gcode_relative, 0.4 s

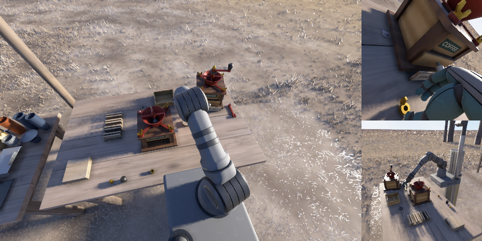R 559 -48 820, 1 -3 -100, 41 -91 3, 30, tips 13 18 104, 18 60 105, 3 61 105. Base. Head -11 54. Camera 12 145 1525, 57 -12 -81, -20 -98 0

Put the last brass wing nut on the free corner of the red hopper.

G91 G1 X0.8 Y0.6 Z-4.8 A-0.1 B-0.2 C-0.1 S30.1
M100 (thumb) -0.1 1.4 -0.1
